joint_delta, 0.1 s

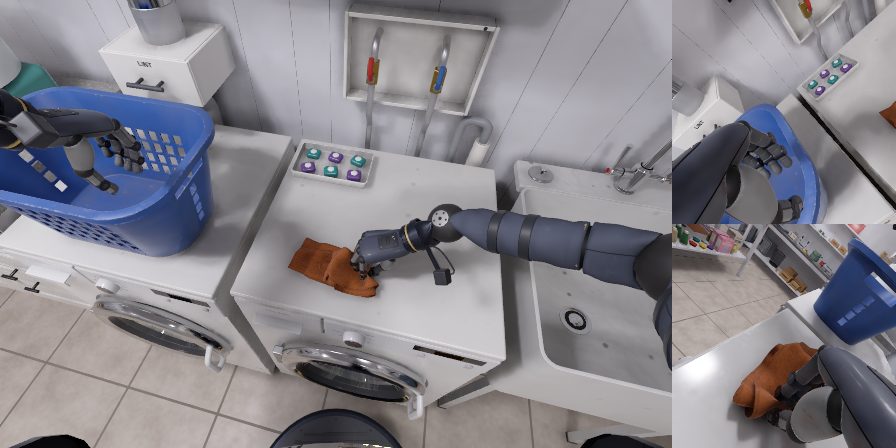R joints 60 39 -97 85 122 -34 -78, 463 -66 111, 0 21 -98, -1 98 21, 1, tips 16 35 125, 22 50 126, 4 52 126, -12 47 122, -28 49 109. L joints 88 83 -81 120 82 -61 20, 479 331 407, 0 0 -100, -94 34 0, 32, tips 15 -23 124, 21 -70 125, 4 -70 125, -12 -71 122, -27 -73 109. Torso joints 825. Base. Head 0 54. Camera 123 0 767, 59 0 -81, 0 -100 0

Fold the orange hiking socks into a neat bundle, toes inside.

R502499500499499499503499t504536483i496480491m501489494r500500500l500500500 L500499500499500500500501t500500500m500500500l500500500 B500500500
